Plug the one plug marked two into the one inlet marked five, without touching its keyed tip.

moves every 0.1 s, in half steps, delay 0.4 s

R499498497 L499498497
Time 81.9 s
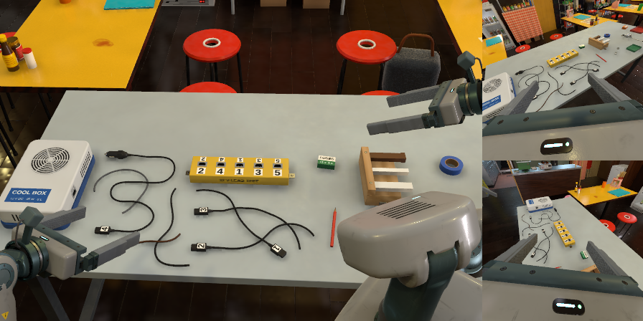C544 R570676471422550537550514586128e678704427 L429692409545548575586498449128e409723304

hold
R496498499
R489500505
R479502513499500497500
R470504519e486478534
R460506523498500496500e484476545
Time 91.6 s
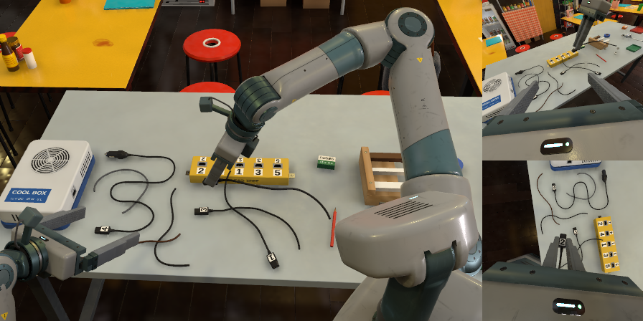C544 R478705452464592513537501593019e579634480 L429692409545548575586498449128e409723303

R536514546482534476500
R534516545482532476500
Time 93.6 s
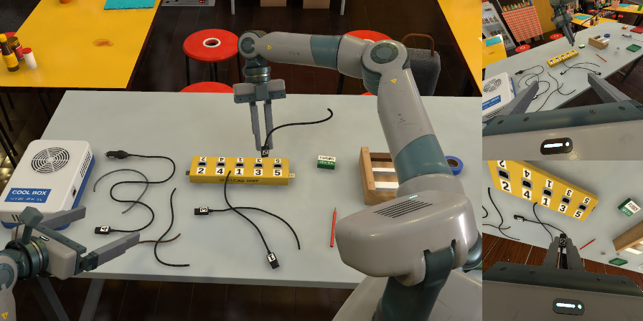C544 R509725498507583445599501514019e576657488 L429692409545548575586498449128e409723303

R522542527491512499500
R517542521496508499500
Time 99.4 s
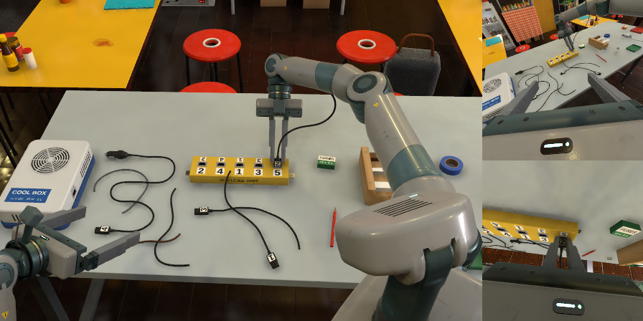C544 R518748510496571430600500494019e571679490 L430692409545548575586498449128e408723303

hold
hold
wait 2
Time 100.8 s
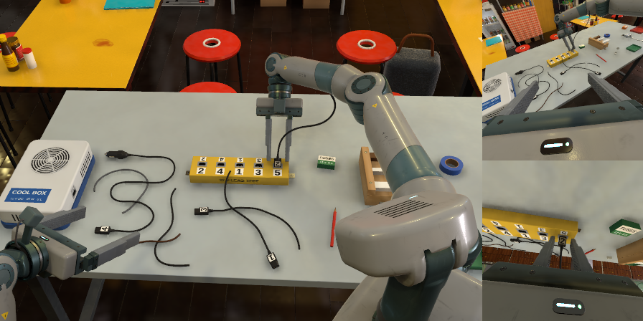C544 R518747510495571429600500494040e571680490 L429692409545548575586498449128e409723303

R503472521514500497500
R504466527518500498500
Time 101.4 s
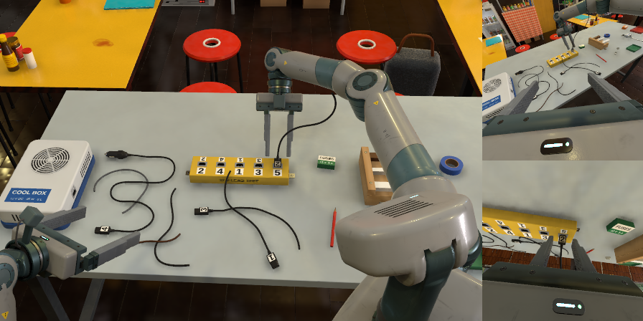C544 R518744513496574433600500494048e571677490 L430692409545548575586498449128e409723303

R504454537521500497500
R504462529518500498500
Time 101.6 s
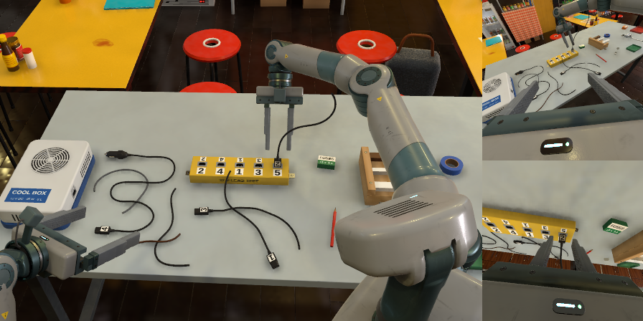C544 R518740516496579439600500494048e572674490 L430692409545548575586498449128e409723303

R502474518513500499500
hold
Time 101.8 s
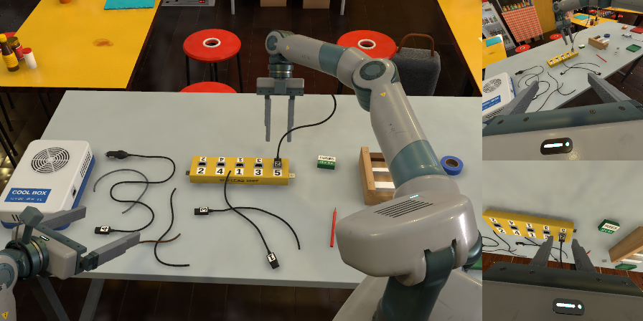C544 R519736521496584445600500494048e573670490 L430692409545548575586498449128e409723303

hold
hold
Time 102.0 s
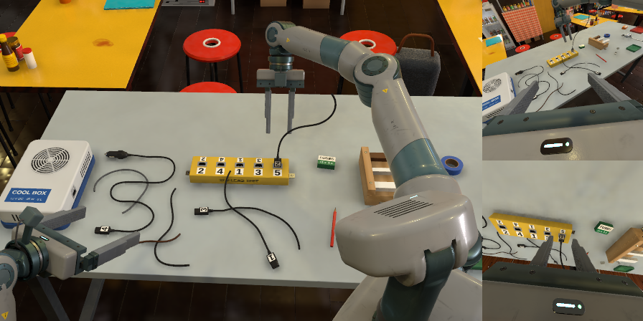C544 R519732524497587451600500494048e573666490 L430692409545548575586498449128e409723303

hold
L503498499
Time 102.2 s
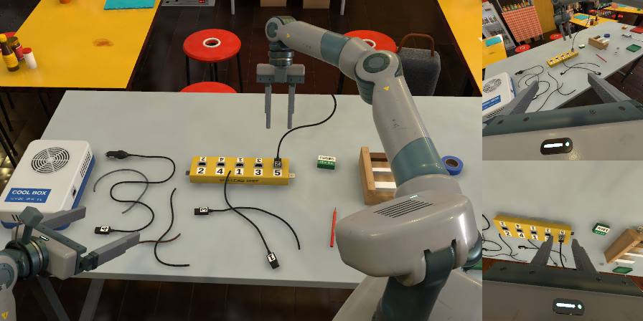C544 R519730526497589454600500494048e574664489 L429692409545548575586498449128e409723303

L509496504503502499500
L518496510507504500500e503504507
L528494516510508500500e503504507
L536494522512510501500e503504509
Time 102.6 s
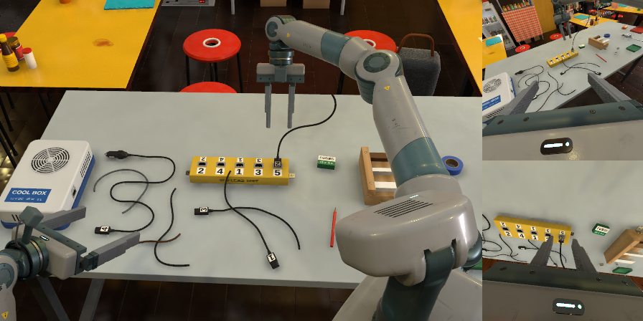C544 R519730526497589454600500494048e574664489 L429692409545548575586498449128e409723303

L544490528514510500500e504506515
L552488533517512500500e506508516
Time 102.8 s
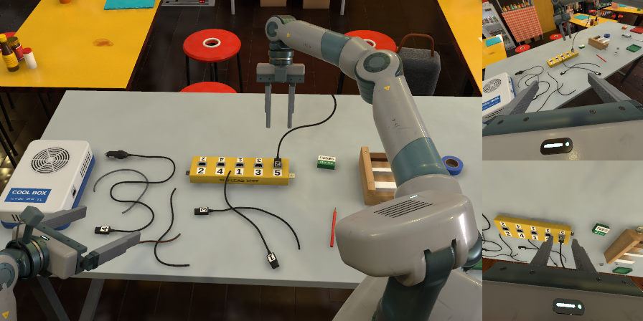C544 R519730526497589454600500494048e574664489 L430692410545548575586498449128e409723304

L562486537521514497500e506508519
L571484541524516497500e508510520
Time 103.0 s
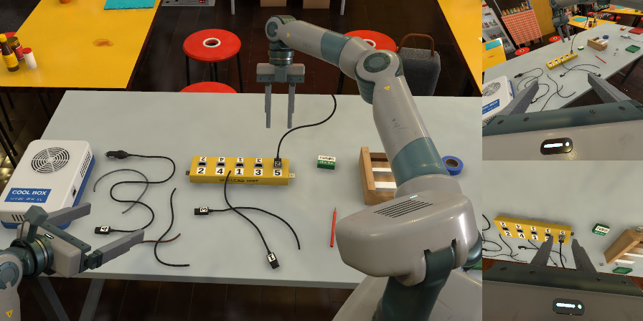C544 R519730526497589454600500494048e574664489 L432692411547546575585499447128e409723304

L580484542527516496500e510512524
L586482541529516496500e512514525
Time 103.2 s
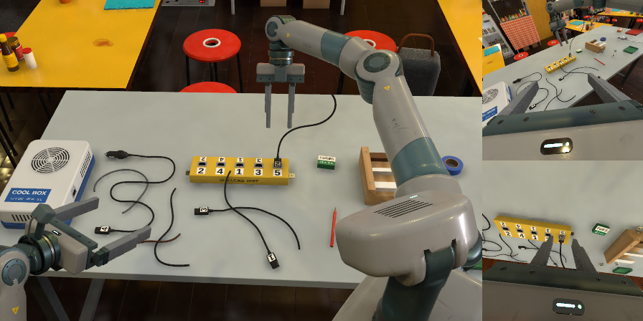C544 R519730526497589454600500494048e574664489 L436691414550543575583502444128e409724305

L593480541531516494500e512514528
L597478539532516493500e514516529
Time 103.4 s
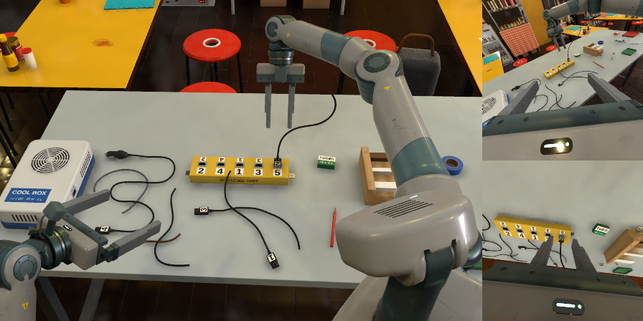C544 R519730526497589454600500494048e574664489 L441690418553538576581505441128e409724307

L602476538533514491500e516516533
L604476535534514489500e516516530
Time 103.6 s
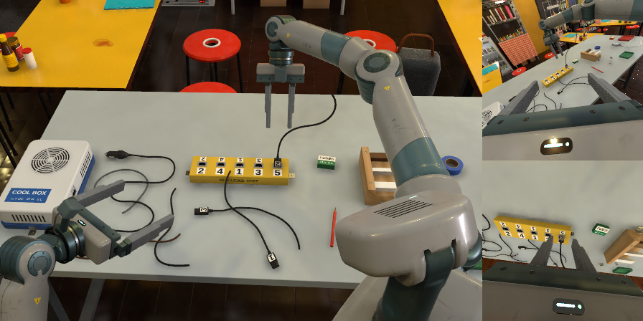C544 R519730526497589454600500494048e574664489 L448689422557532576578509438128e410725309

L605476530535512488500e518518534
L605476528535510485500e520518535
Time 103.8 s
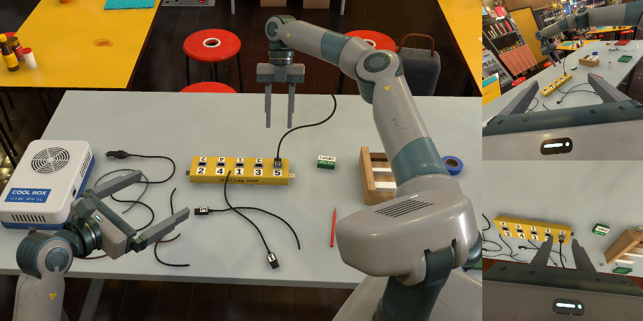C544 R519730526497589454600500494048e574664489 L457687427561524575574514435128e411726311

L602478524533506484500e522520535
L600478520532504481500e522518535
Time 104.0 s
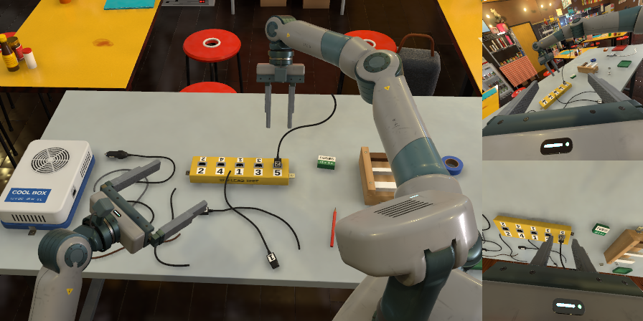C544 R519730526497589454600500494048e574664489 L466685431566515574571519433128e412727314

L595482516531500480500e524520536
L589486515528496480500e526520537
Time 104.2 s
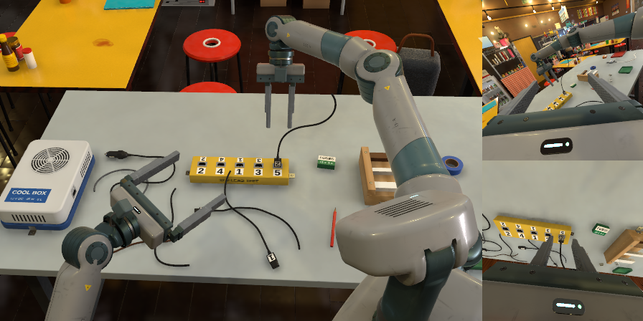C544 R519730526497589454600500494048e574664489 L476683434569505572569524432128e414728317

L580492514525492481500e525522534
L575498510522488481500e528522536
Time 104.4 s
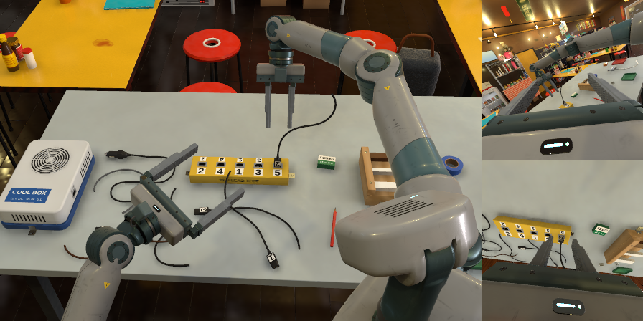C544 R519730526497589454600500494048e574664489 L485681437571494570569528433128e415729320

L568506510518486481500e528522536
L559510509514484480500e531522536
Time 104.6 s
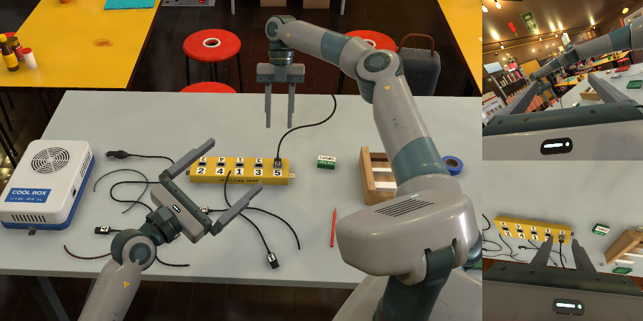C544 R519730526497589454600500494048e574664489 L494680439570482569570530436128e417730323

L546516510507480478500e531522533
L535522509501476477500e532524531
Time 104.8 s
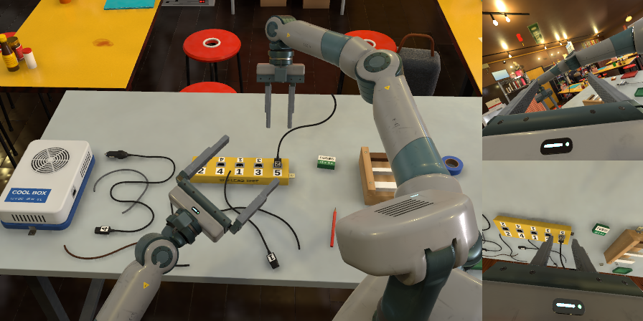C544 R519730526497589454600500494048e574664489 L502679441568472568574531440128e419732326

L522526510494476474500
L511532512488474472500
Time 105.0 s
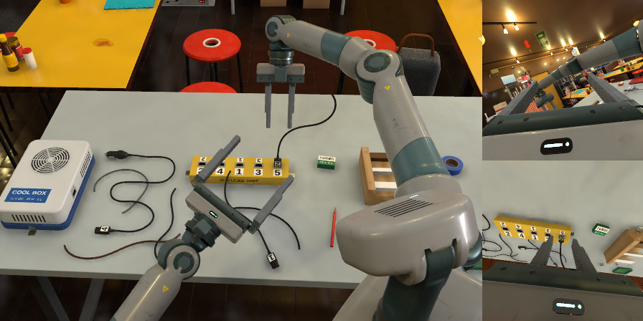C544 R519730526497589454600500494048e574664489 L508680442563464569578530445128e421733330

L500540514482474473500e526514525
L495552514478474475500e525512524
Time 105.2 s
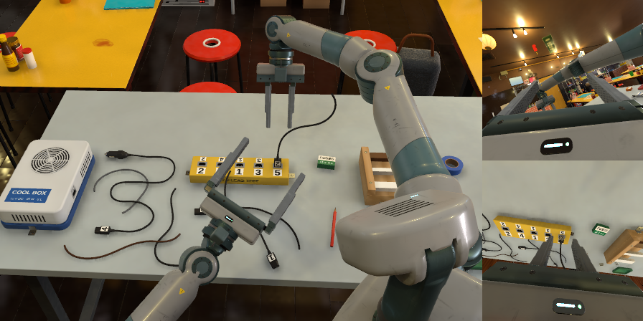C544 R519730526497589454600500494048e574664489 L513681444556458571583526451128e423734333

L492562512476474479500e521510522
L492572509471474483500e521510522
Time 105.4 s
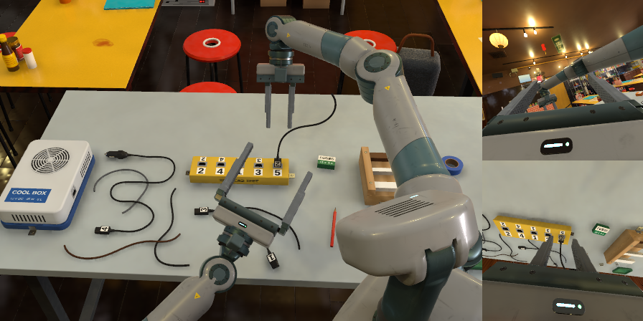C544 R519730526497589454600500494048e574664489 L515684445546454576588519457128e426736336

L491580503469474486500e521508522
L492586497467474492500e520506521
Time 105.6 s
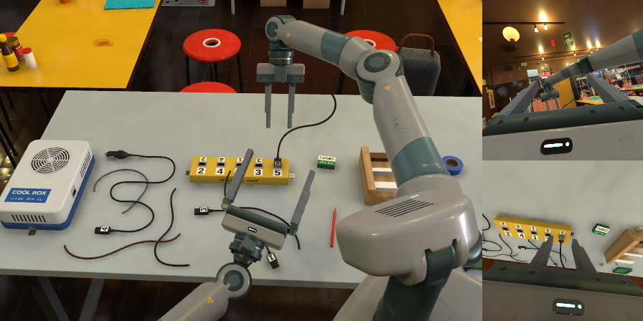C544 R519730526497589454600500494048e574664489 L515687446536455582593509464128e429738338

L493590493467474495500e520506521
L495592487467476499500e521506519
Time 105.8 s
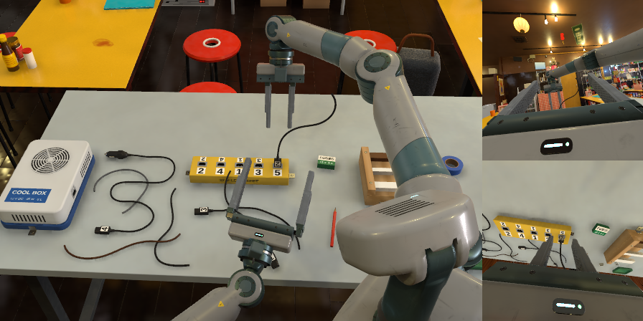C544 R519730526497589454600500494048e574664489 L515693448526459587596499472128e431739340

L495590482466478501500e519506518
L495586475467480502500e516506516
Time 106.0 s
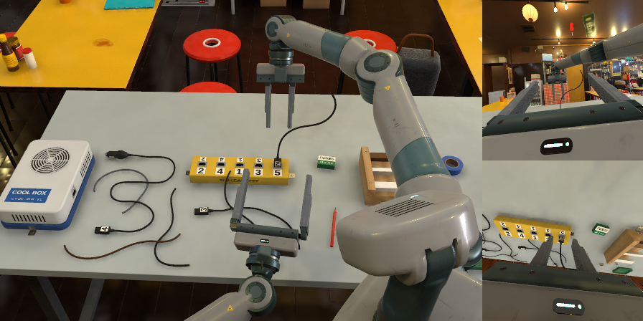C544 R519730526497589454600500494048e574664489 L514700449516467593598492480128e433740342

L496582473469482503500e516506516
L496578471469484506500e513504513
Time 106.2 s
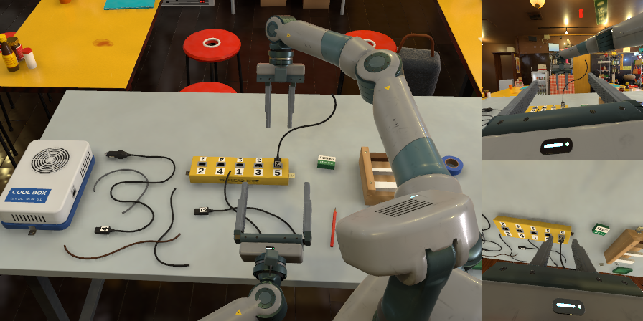C544 R519730526497589454600500494048e574664489 L513708448508476597599489489128e435741344

L494570469473486508500e511502512
L495562468476488508500e509500511
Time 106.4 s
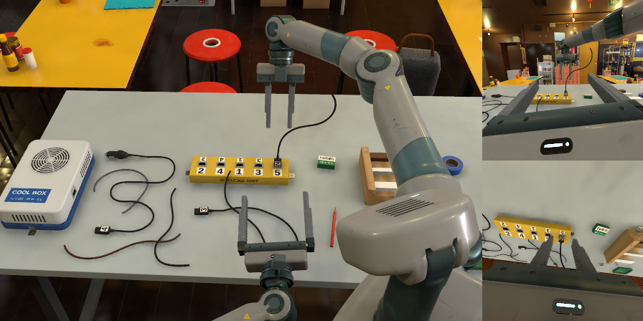C544 R519730526497589454600500494048e574664489 L512717447501486599599488497128e436742345

L496554471478490507500e510502510
L498544472481492506500e509502508
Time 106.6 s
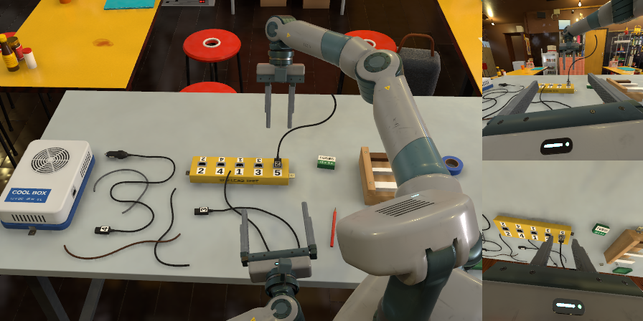C544 R519730526497589454600500494048e574664489 L512725445495496600599489504128e438742347

L497536476484494506500e507502507
L497528479487494505500e505500506
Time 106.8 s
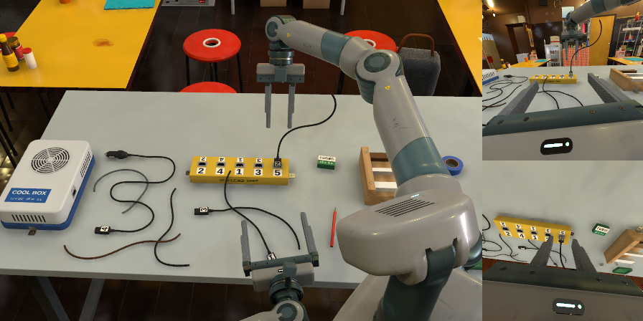C544 R519730526497589454600500494048e574664489 L512732442491505599599492510128e439743348

L498518484491496503500
L500510490
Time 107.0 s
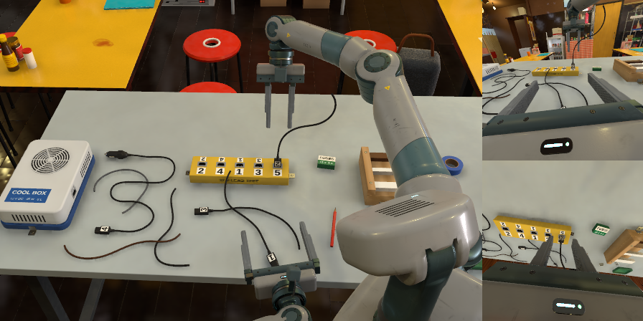C544 R519730526497589454600500494048e574664489 L511737439487512599599495513128e440743348

L499504494
L499502497499500502500
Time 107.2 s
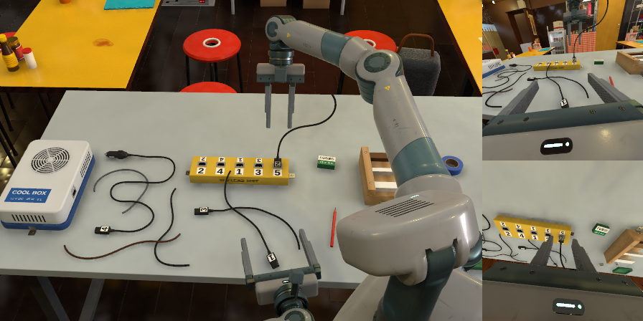C544 R519730526497589454600500494048e574664489 L511741437485517597599497516128e441743349

hold
hold
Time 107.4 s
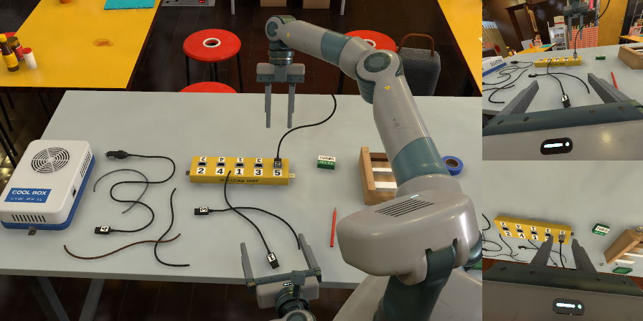C544 R519730526497589454600500494048e574664489 L511743436483520597599499517128e441743350

hold
hold
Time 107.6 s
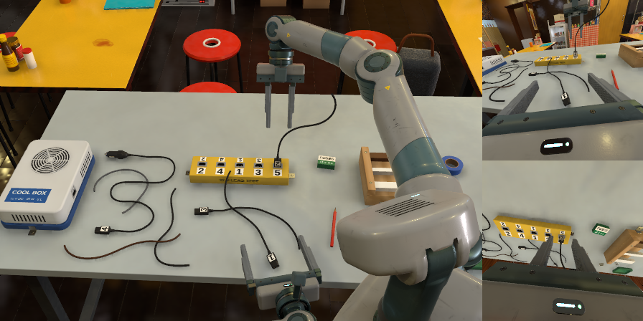C544 R519730526497589454600500494048e574664489 L511744435483520596598500517128e442743349

L501496496
hold
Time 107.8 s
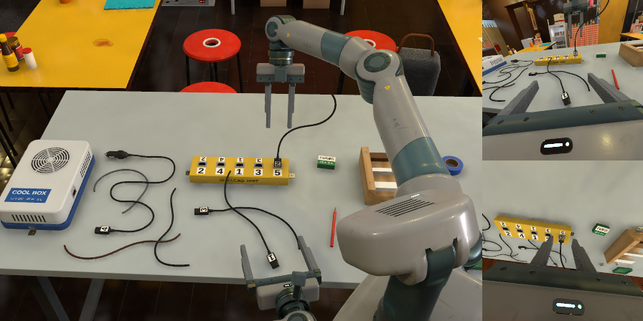C544 R519730526497589454600500494048e574664489 L511744435483521596598500517128e442743349

L501496496
L501496496
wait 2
